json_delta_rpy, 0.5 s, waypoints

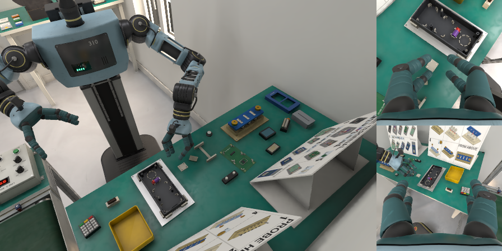R 479 -156 260, 65 56 -51, 60 -79 -11, 112, tips 19 -66 131, 19 66 131, -19 66 131, -19 -66 131. L 571 166 73, 39 -39 -83, -71 -71 0, 28, tips 19 22 131, 19 -22 131, -19 -22 131, -19 22 131. Base. Camera 1044 27 741, -63 26 -73, 44 90 -6

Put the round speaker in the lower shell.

{"right": {"position": {"x": 0.0, "y": 0.0, "z": 0.1}, "rotation": {"roll": -0.1, "pitch": -0.1, "yaw": -0.1}}, "left": {"position": {"x": -45.6, "y": 132.9, "z": 4.7}, "rotation": {"roll": 0.6, "pitch": 0.9, "yaw": 39.9}, "grip": 0.23, "thumb": {"thumb_x": 0.0, "thumb_y": -0.3, "thumb_z": 0.1}, "index": {"index_x": 0.0, "index_y": 1.1, "index_z": 0.0}, "middle": {"middle_x": 0.0, "middle_y": 1.1, "middle_z": 0.0}, "ring": {"ring_x": 0.0, "ring_y": -0.5, "ring_z": 0.0}}}
